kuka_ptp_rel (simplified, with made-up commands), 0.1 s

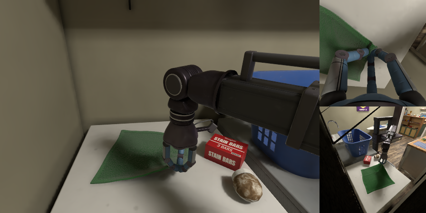R joints 54 93 93 0 -90 -123, 413 -509 921, 0 0 -100, 36 93 0, 3, tips 0 -19 143, 4 -2 145, -5 -3 145. Torso joints 687. Camera 518 -137 1270, -12 -91 -39, -99 13 1

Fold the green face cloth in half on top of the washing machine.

PTP_REL {A1 0.42, A2 1.7, A3 1.7, A4 0.00, A5 0.00, A6 -0.41}
GRIP(37.6)
